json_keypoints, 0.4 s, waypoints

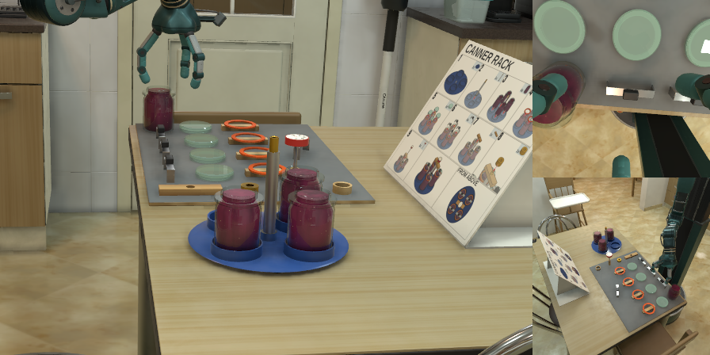R 324 159 146, 0 -1 -100, -57 -82 1, 103, tips 0 -60 152, 52 30 152, -52 30 152. Base. Camera -175 -1592 509, 36 88 -30, 93 -36 5
{"arm": {"points": [324.4, 160.1, 266.2, 359.3, 209.3, 145.5, 288.3, 108.3, 147.0], "thumb": [0.0, -60.0, 152.1], "index": [52.1, 30.1, 152.1], "middle": [-51.8, 29.9, 152.0]}, "base": [0.0, 0.0, 0.000]}

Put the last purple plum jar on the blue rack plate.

{"arm": {"points": [315.0, 252.6, 258.8, 341.8, 309.0, 139.0, 288.5, 196.9, 138.6], "thumb": [0.0, -60.1, 152.1], "index": [52.8, 30.4, 151.9], "middle": [-52.1, 30.1, 152.0]}}
